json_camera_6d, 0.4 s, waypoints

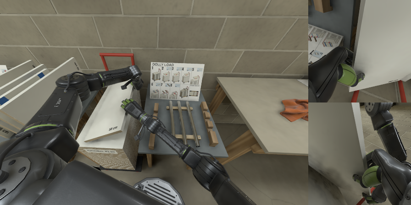R -176 25 635, -56 -25 79, -54 -61 -58, 13, tips 18 34 124, 22 61 125, 4 62 124, -12 62 121, -27 60 110. L -169 -138 792, -56 -22 79, -56 -61 -57, 13, tips 12 -33 123, 22 -60 126, 4 -61 126, -12 -62 122, -28 -55 109. Base. Head 21 46. Camera 632, 0 -69 -72
{"right": {"position": [-0.176, 0.025, 0.635], "rotation": [-0.623, 0.754, -0.206, -0.543, -0.607, -0.580], "gripper": 0.013, "thumb": [0.018, 0.034, 0.124], "index": [0.022, 0.061, 0.125], "middle": [0.004, 0.062, 0.124], "ring": [-0.012, 0.062, 0.121], "little": [-0.027, 0.060, 0.110]}, "left": {"position": [-0.169, -0.138, 0.792], "rotation": [-0.609, 0.763, -0.218, -0.558, -0.607, -0.566], "gripper": 0.013, "thumb": [0.012, -0.033, 0.123], "index": [0.022, -0.060, 0.126], "middle": [0.004, -0.061, 0.126], "ring": [-0.012, -0.062, 0.122], "little": [-0.028, -0.055, 0.109]}, "base": [0.000, 0.000, 0.000], "head": [0.361, 0.799]}

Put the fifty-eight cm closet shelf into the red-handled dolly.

{"right": {"position": [-0.178, 0.029, 0.638], "rotation": [-0.625, 0.752, -0.210, -0.538, -0.610, -0.582], "gripper": 0.000, "thumb": [0.020, 0.066, 0.109], "index": [0.021, 0.045, 0.119], "middle": [0.004, 0.058, 0.123], "ring": [-0.012, 0.059, 0.120], "little": [-0.027, 0.060, 0.110]}, "left": {"position": [-0.170, -0.137, 0.792], "rotation": [-0.611, 0.762, -0.216, -0.552, -0.605, -0.573], "gripper": 0.000, "thumb": [0.013, -0.059, 0.113], "index": [0.020, -0.041, 0.119], "middle": [0.005, -0.045, 0.117], "ring": [-0.012, -0.052, 0.118], "little": [-0.028, -0.056, 0.109]}, "base": [0.000, 0.000, 0.000], "head": [0.360, 0.799]}
